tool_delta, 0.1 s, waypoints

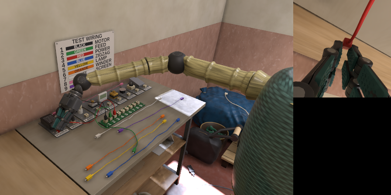R -353 661 846, -35 67 -65, 91 8 -41, 12. Base. Camera 773, 4 50 87, 100 -7 0

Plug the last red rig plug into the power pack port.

R482498505495506493488 B500500501
